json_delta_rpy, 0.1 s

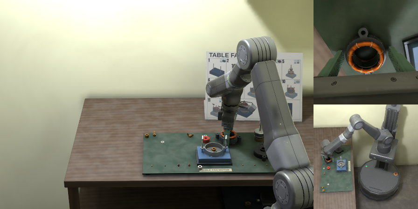R 377 -490 887, 0 0 -100, -7 100 0, 88. Camera 20 1298 1965, 31 -83 -46, -94 -35 0

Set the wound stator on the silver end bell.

{"arm": {"grip": 0.43}}
